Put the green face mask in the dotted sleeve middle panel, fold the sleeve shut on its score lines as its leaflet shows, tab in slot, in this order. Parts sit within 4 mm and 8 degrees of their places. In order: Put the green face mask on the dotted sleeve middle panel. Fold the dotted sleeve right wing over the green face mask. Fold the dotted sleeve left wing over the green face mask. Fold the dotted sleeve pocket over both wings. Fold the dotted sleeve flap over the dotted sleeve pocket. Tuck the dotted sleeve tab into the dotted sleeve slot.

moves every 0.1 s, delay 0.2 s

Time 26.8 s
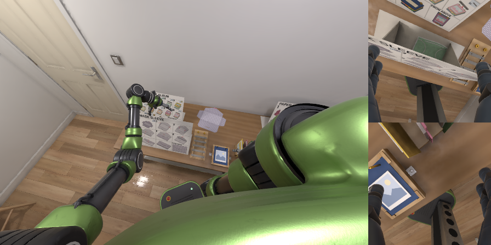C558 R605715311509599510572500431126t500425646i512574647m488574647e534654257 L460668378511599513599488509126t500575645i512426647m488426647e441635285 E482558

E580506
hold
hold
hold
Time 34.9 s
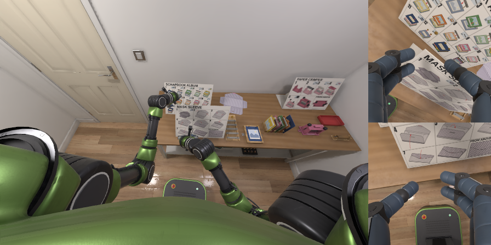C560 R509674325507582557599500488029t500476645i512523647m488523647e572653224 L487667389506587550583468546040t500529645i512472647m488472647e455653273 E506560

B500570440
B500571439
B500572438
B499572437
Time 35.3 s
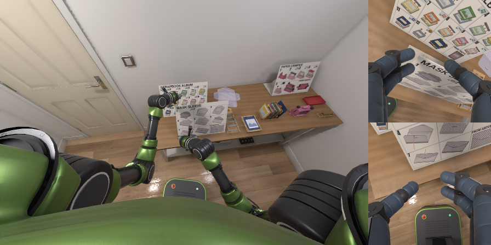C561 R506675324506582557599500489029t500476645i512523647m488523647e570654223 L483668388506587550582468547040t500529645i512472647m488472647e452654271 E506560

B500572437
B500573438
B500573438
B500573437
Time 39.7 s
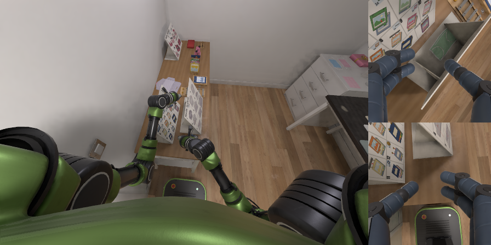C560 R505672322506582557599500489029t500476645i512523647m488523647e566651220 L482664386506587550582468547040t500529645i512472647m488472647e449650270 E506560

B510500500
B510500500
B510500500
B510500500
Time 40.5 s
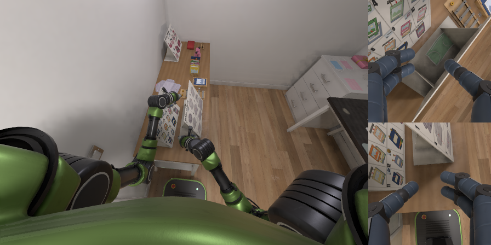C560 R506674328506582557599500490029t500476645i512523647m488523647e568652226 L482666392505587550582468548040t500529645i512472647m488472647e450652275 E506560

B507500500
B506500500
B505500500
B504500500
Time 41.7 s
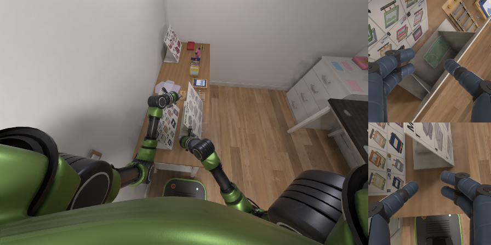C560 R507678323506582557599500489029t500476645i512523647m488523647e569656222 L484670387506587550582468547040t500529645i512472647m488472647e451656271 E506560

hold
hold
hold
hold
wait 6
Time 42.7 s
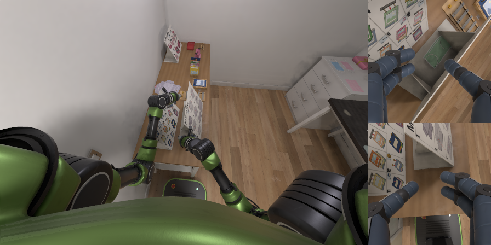C560 R507678323506582557599500489029t500476645i512523647m488523647e568656222 L484670387506587550582468547040t500529645i512472647m488472647e451656271 E506560

hold
R500501499 L500501499
R500505499e500506500 L500505499e500505501
R500511499e500512500 L500511499e500512501
R500518499e500520501 L500518499e500519501
R500524499e500524500 L500524499e500524500
R500530499e500526499 L500530499e500527499
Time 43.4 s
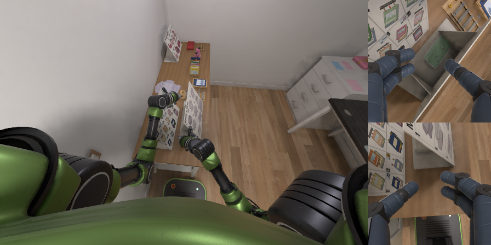C560 R507679323506582557599500489029t500476645i512523647m488523647e569656222 L484671387506587550582468547040t500529645i512472647m488472647e451656271 E506560

R500533499e501527499 L500532499e500528498
R500531499e501527499 L500531498e500528499
R500529498e500527500 L500528498e500528500
R500527499e500528500 L500527498e500528500
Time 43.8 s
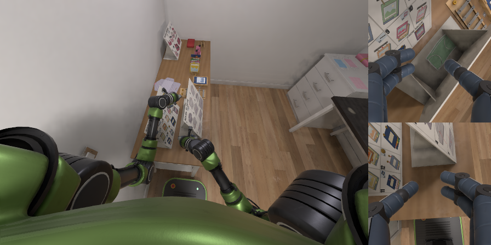C560 R505676324507582557599500489029t500476645i512523647m488523647e566652222 L482668389506587550582468547040t500529645i512472647m488472647e449651272 E506560

R500526499e499528501 L500526499e500528501
R500527499e499528501 L500527499e500528501
R500527499e500528500 L500527499e500528501
R500527499e500528500 L500527499e500528501
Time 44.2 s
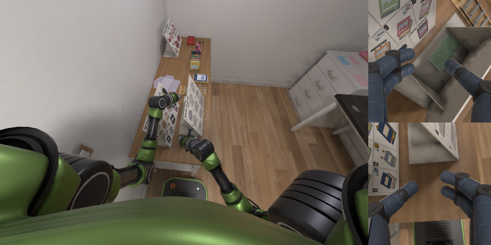C560 R508678325506582557599500490029t500476645i512523647m488523647e570654223 L484671388505587550582468548040t500529645i512472647m488472647e451654271 E506560

R500527499e500528500 L500527499e500528501
R500527499e500528500 L500527499e500528501
R500527499e500528501 L500527499e500528501
R500527499e500528501 L500527499e500528501
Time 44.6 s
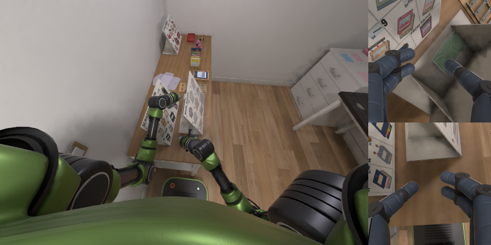C560 R508679325506582557600500490029t500476645i512523647m488523647e570654223 L484671388505587550582468548040t500529645i512472647m488472647e452654271 E506560

R500527499e500528501 L500527499e500528501
R500527499e500528501 L500527499e500528501
R500527499e500528500 L500527499e500528501
R500527499e500528501 L500526499e500528501
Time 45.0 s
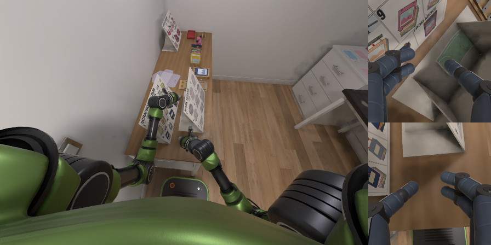C560 R505681323507582557599500488029t500476645i512523647m488523647e565656220 L482673387506587550582468546040t500529645i512472647m488472647e448656271 E506560

R500526499e499528501 L500525499e500528501
R500522499e499528502 L500522499e500527502
R500517499e499524502 L500516499e500522502
L500509499
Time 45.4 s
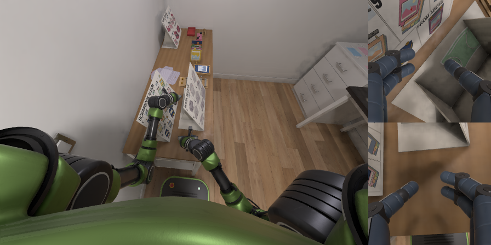C560 R507676325506582557599500489029t500476645i512523647m488523647e568652223 L483668389506587550582468547040t500529645i512472647m488472647e450652273 E506560

hold
hold
hold
R493503514t500507500i500495500m500495500 L506506507496504502500t500494500i500507500m500507500
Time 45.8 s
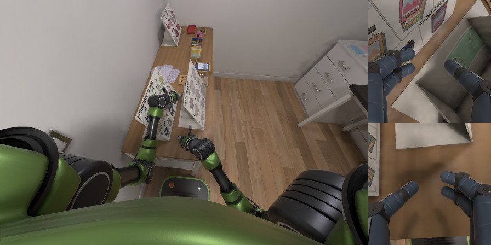C560 R505673327506582557599500490029t500476645i512523647m488523647e566652225 L481666391505587550582468548040t500529645i512472647m488472647e449652275 E506560

R486505529t500510500 L512511515491508503500t500488500i500513500m500513500
R480507542t500505500i500495500m500495500 L517514523488512504500
R478508547500501500500t500505500i500495500m500495500 L518516525486513504500t500497499i500503499m500503499
R478508547i500495500m500495500 L518515525486513505500t500490497i500509497m500509497
R478507546t500504499i500498499m500498499 L519514523486513505500t500498499i500503499m500503499
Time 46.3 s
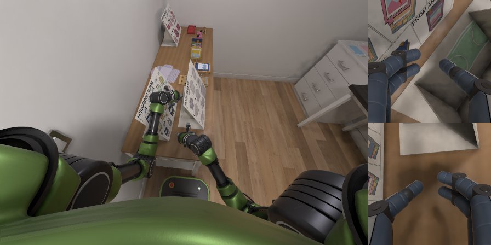C560 R502676332507582557599500489018t500483646i512518647m488518647e561655229 L485670393507590543586473543021t500520645i512481647m488481647e450651281 E506560

R482507544t500509497i500494498m500494498 L519514522486513504500t500491498i500508498m500508498
R486507542t500502499i500498499m500498499 L520514521486513504500t500489496i500510497m500510497
R493508538t500504499i500496499m500496499 L519514520486513504500t500502501i500499501m500499501
R498508535t500496502i500501501m500501501 L518514518486512504500t500506503i500495502m500495502
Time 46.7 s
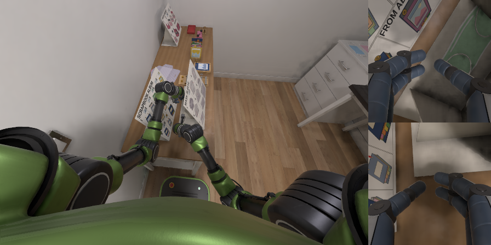C560 R495678349507582557599500489009t500488645i512514646m488514646e553654245 L490674402506596527593484534010t500514644i512487645m488487645e454642298 E506560

R502508533i500501501m500501501 L518514515486512503500t500508504
R503507530 L517513513487511503500
R503505521 L512508508491508502500
Rt500499500 L507503503495504501500
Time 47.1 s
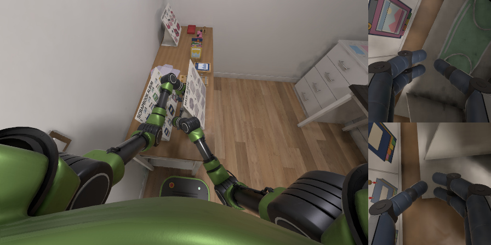C560 R493681362507582557599500489007t500488645i512512646m488512646e548653254 L496680408504599510597493523011t500515645i512487646m488487646e458631314 E506560

hold
R500499500
L500499499
hold
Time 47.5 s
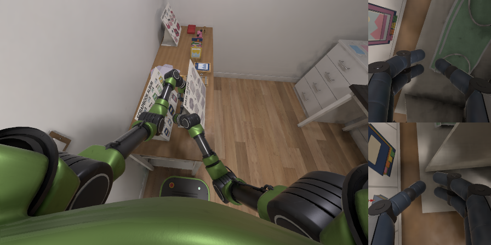C560 R493682367507582557599500489009t500486646i512513646m488513646e546653257 L499682410503600502599497517013t500516646i512485646m488485646e460623321 E506560

hold
hold
R500502499e500503501 L500501499e500501502
R500508498e500509501 L500508498e500508502
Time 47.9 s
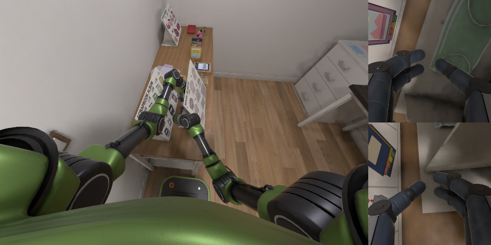C560 R494682367507582557599500489009t500486646i512513646m488513646e546653258 L499682410503600502599497517013t500516646i512485646m488485646e461622322 E506560

R500517498e500518501 L500517498e500516502
R500523499e500524501 L500523499e500522502
R500523499e499524501 L500522499e500522502
R500516500e499517502 L500515499e500516502
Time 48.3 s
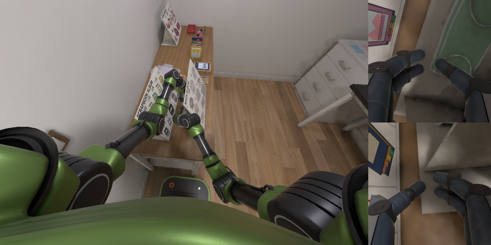C560 R497688364507582557599500487009t500486646i512513646m488513646e548658254 L503688407503600502599497515013t500516646i512485646m488485646e463628319 E506560

hold
R500502499
hold
L500500499
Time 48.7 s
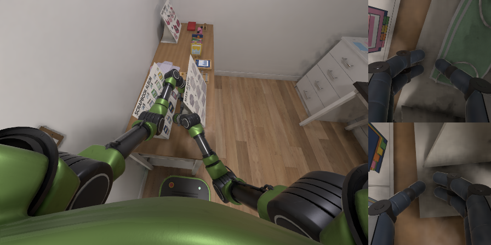C560 R500682364507582557599500488009t500486646i512513646m488513646e552653254 L506682407503600502599497516013t500516646i512485646m488485646e467623319 E506560

hold
hold
R501500504 L505500502500502500500
R502501508 L510501505500503500500
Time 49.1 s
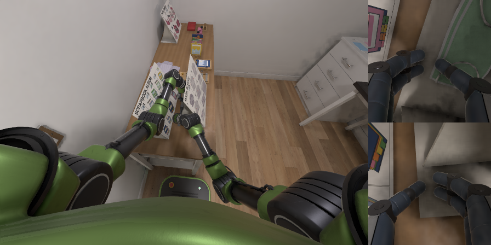C560 R494682366507582557599500489009t500486646i512513646m488513646e547653257 L500682409503600502599497516013t500516646i512485646m488485646e461623321 E506560

R502503510 L514502507500505500500
R502504510 L514503507500504500500
R501504507 L511505504500503500500
R500505504 L507506501
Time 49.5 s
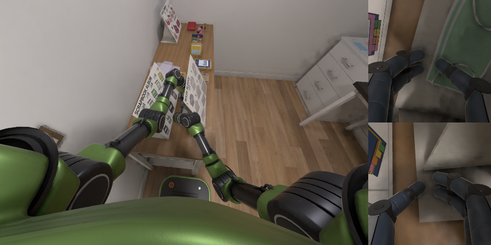C560 R495683368507582557599500489009t500486646i512513646m488513646e546652258 L503683411503600502599497514014t500516646i512485646m488485646e463619324 E506560

hold
hold
hold
Rm500500501
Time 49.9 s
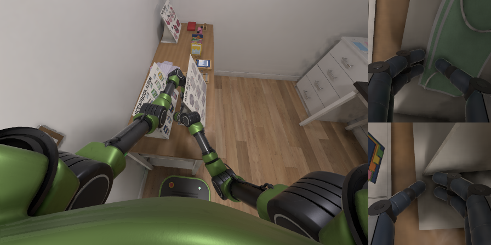C560 R495684370507582557599500489009t500486646i512513646m488513646e546652259 L505684412503600501599497511014t500516646i512485646m488485646e465614327 E506560

hold
Ri500500501
L500500499
L500502499
Rm500501501 L500503499
L500504499
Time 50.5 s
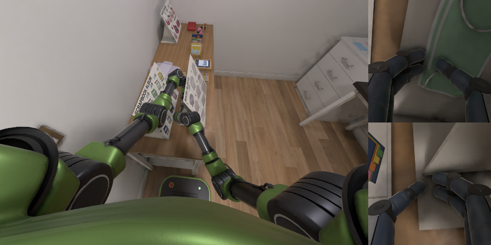C560 R495684371507582557599500488009t500486646i512513647m488513646e546652260 L505685412503600501599497511014t500516646i512485646m488485646e465614327 E506560

hold
hold
Lm500499501
hold
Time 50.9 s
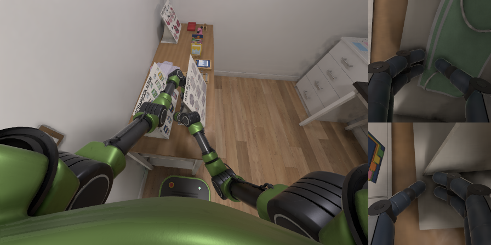C560 R495684371507582557599500488010t500486646i512513647m488513647e546652260 L505685413503600502599497511013t500516646i512485646m488485646e465614328 E506560

Li500499501
Ri500501500
hold
L500504499500500502500
L500504499500500503500
L500504499500500503500
L500503499t500501500m500499501
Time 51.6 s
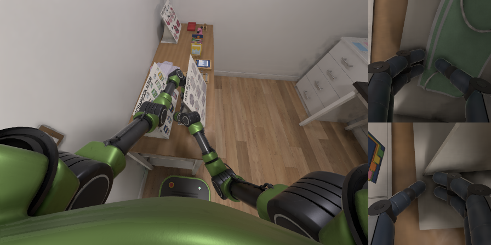C560 R495684371507582557599500489010t500486646i512513647m488513647e546652261 L506685413502600501599498511013t500516645i512485646m488485646e465613328 E506560

hold
L499503499500500501500m500499501
hold
hold
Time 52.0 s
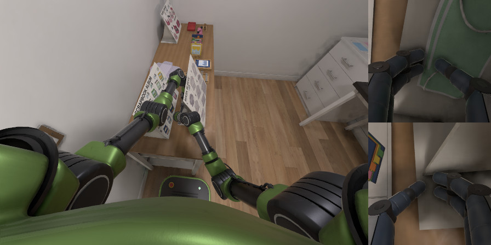C560 R495684371507582557599500489010t500486646i512513647m488513647e546652261 L506685413500600501599500511013t500516645i512485647m488485647e466612329 E506560

hold
L500503499500500499500t500496500i500505500m500505500
L501502499
L502502499500500498500i500506500m500505500
L503502499t500496501i500506500m500505500
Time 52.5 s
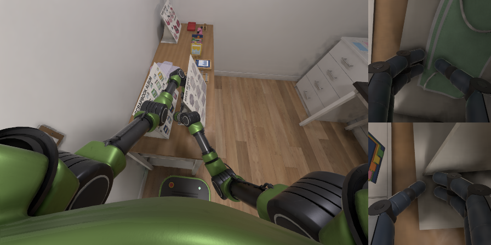C560 R495684371507582557599500489010t500486646i512513647m488513647e546652261 L506685413500600501599500511013t500515645i512485647m488485647e466612329 E506560

L504502499t500496500i500506500m500505500
Lt500496500i500506500m500505500
L502502498t500495500i500506500m500505500
Li500506500m500505500
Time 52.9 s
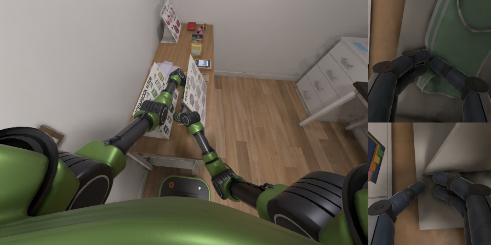C560 R495684371507582557599500489010t500486646i512513647m488513647e546652260 L507685413501600501599499511001t500510645i512492647m488491647e466612329 E506560

L501502498t500495500i500506499m500505500
Lt500494500m500506500
Ri500500499 L500502498t500494498i500506498m500505498
Lt500485492i500513494m500513494
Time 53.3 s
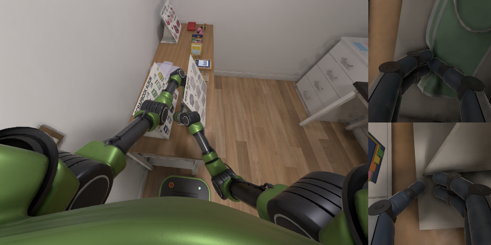C560 R495684371507582557599500489010t500486646i512513647m488513647e546652260 L507685413501600501599498511000t500507646i512496648m488495647e466612329 E506560

Lt500477485i500520489m500520489
Ri500500501 Lt500475484i500521488m500522488
Ri500500501 L500501498t500477486m500520489
hold
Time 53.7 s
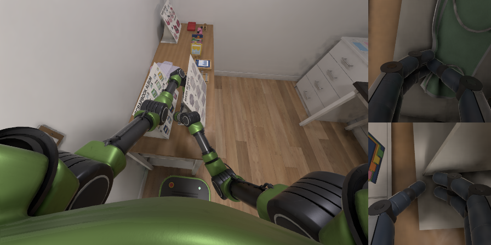C560 R495684371507582557599500489009t500486646i512513646m488513646e546652260 L507685413502600501599498511000t500504645i512499647m488497647e466611329 E506560

hold
hold
L499500498
Rm500502501 L499499497
L499498497
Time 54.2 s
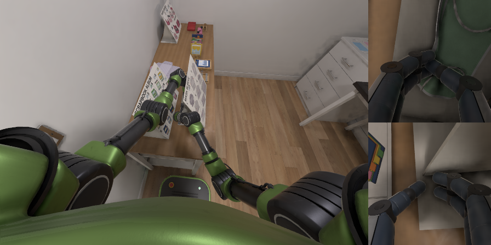C560 R495684371507582557599500488009t500486646i512513646m488513647e546652260 L507685413501600501599498511000t500502644i512499647m488500646e466612329 E506560

L499498496
L499498496
L499499496
L499499496
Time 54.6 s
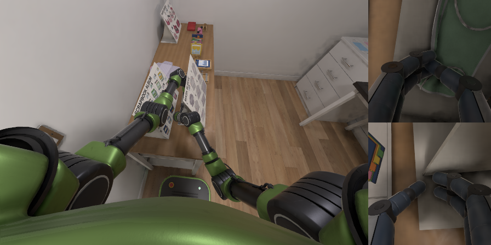C560 R495684371507582557599500488009t500486646i512513646m488513647e546652260 L507684412502600501599498511000t500501644i512500646m488500646e466613328 E506560

Ri500501501 L499499496
L499499496
L499499496
L499500496
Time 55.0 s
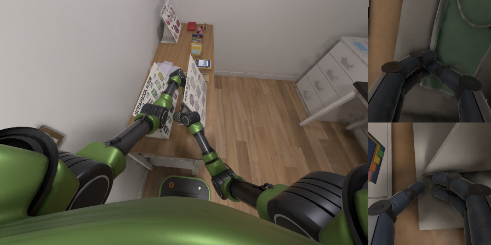C560 R495684371507582557599500488009t500486646i512513646m488513647e546652260 L507684411502600501599498511000t500501644i512500646m488500646e466615326 E506560

R501503499 L498500496i500518490
L499500496
L499500496
L499500496
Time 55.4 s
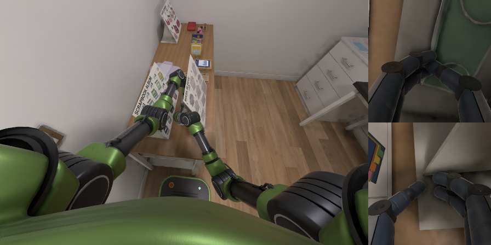C560 R495684371507582557599500488009t500486646i512513647m488513647e546652260 L507684410502600501599498511000t500501644i512500646m488500646e465617325 E506560

L499499496
L499499496
L499499496
L499499496
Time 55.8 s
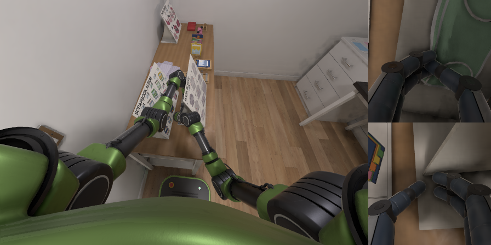C560 R495684371507582557599500489009t500486646i512513647m488513647e546652260 L506684409502600501599498511000t500501644i512500646m488500646e465618324 E506560

L499499496
Rm500503501 L499500496
Ri500502501 L499500496
L499500496
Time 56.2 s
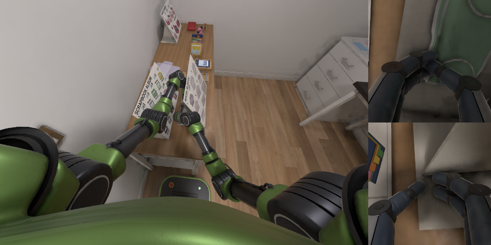C560 R495684371507582557599500489009t500486646i512513647m488513647e546652260 L506684408502600501599498511000t500501644i512500646m488500646e465620323 E506560

L499499496
L499499496
L499499496
L499500496
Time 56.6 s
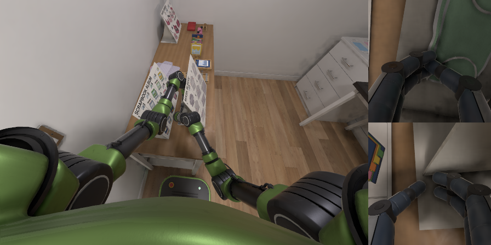C560 R495684371507582557599500489009t500486646i512513647m488513646e546652260 L506684407502600501599498511000t500501644i512500646m488500646e464621322 E506560

L499500496
L499499496
L499499496
hold
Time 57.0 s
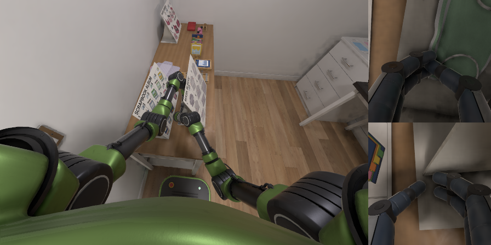C560 R495684371507582557599500489009t500486646i512513647m488513646e546652260 L505684406502600501599498511000t500501644i512500646m488500646e464623321 E506560

L499499497
L500499496
Ri500503501 L499499496
L499500496
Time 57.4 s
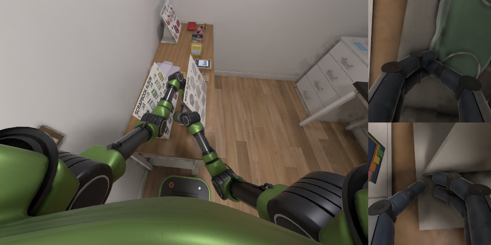C560 R495684371507582557599500489009t500486646i512513647m488513646e546652260 L505684406502600501599498511000t500501644i512500646m488500646e464624320 E506560

L499500496
Rm500503501
hold
L500499498
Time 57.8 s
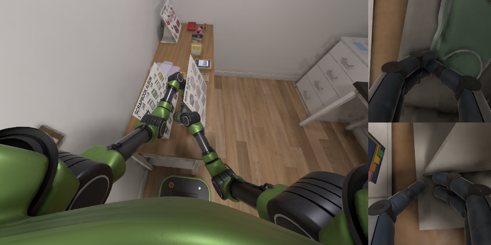C560 R495684371507582557599500489010t500486646i512513647m488513646e546652260 L505684404502600501599498511000t500501644i512500646m488500646e464625319 E506560

hold
hold
Rm500503502
hold
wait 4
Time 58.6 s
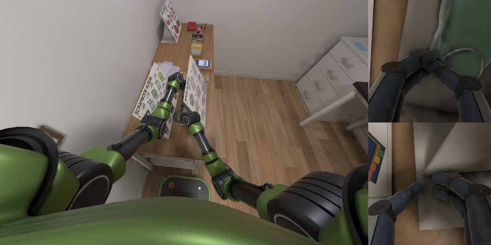C560 R495684371507582557599500489010t500486646i512513647m488513647e546652260 L505684404502600501599498511000t500501644i512500646m488500646e463625318 E506560

hold
hold
hold
hold
hold
hold
Rm500504501
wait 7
Ri500502501
hold
hold
Rm500503502
hold
hold
hold
hold
hold
Rm500503501
hold
L501498500499496499500t500485491i500513493m500512493
L502496500496489498500t500504498i500495498m500495498
L503493500493484497500t500522502i500481501m500480501
L504492500491480496500t500527502i500475501m500475501
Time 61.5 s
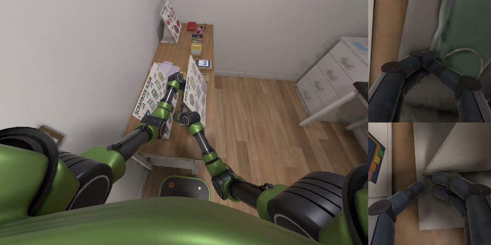C560 R495684371507582557599500489010t500486646i512513647m488513647e546652260 L505684404502600501599498513000t500501644i512500646m488499646e463625318 E506560

L504492500490479496500i500480502
L505493500490479496500t500513500i500484500m500486500
L506495500490479496500t500505500m500493500
L508496500491479496500
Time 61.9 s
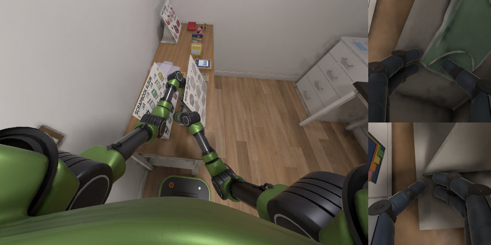C560 R495684371507582557599500489010t500486646i512513647m488513647e546652260 L506682404507599492594496534033t500527645i512478647m488476647e463624319 E506560

L509498500491479496500i500498500
L511500499491479496500
L511501499491479496500
L512502499491479496500
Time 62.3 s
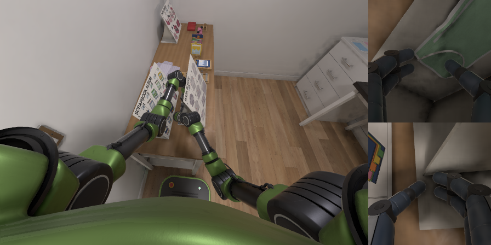C560 R495684371507582557599500489010t500486646i512513647m488513647e546652260 L509681404514598483583497556041t500530645i512471647m488472647e464623320 E506560

L512502499491479496500
L512503499490479496500
L510502499492483497500
hold
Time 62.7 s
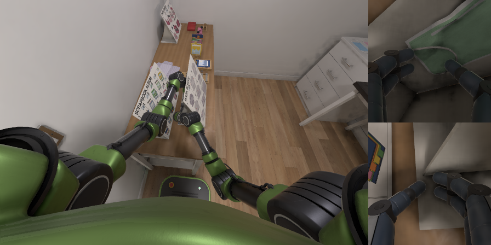C560 R495684371507582557599500489010t500486646i512513647m488513647e546652260 L513682404523595477568501574041t500530645i512471647m488471647e464623320 E506560

L503500499
hold
hold
hold
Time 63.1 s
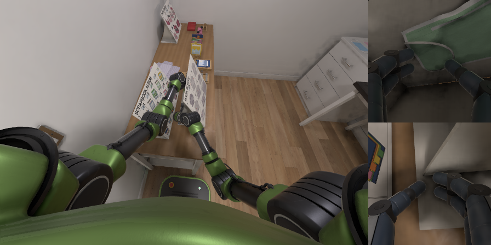C560 R495684371507582557599500489010t500486646i512513647m488513647e546652260 L515682404528593475558504581041t500530645i512471647m488471647e465622320 E506560

L501501500
L502502500500499500500
L503502501
L503503501
L503503501
